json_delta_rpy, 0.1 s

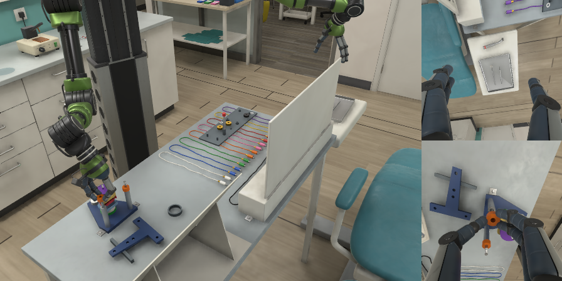R 575 -351 144, -5 -2 -100, -82 -57 5, 13, tips 0 -16 144, 12 15 146, -12 14 146. L 472 758 314, -1 0 -100, -99 -10 1, 126, tips 0 75 145, 12 -74 147, -12 -74 147. Base. Camera 1492 -518 909, -71 44 -55, 55 83 -3

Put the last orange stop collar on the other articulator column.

{"right": {"position": {"x": 0.0, "y": 0.1, "z": -1.5}, "grip": 0.00}}
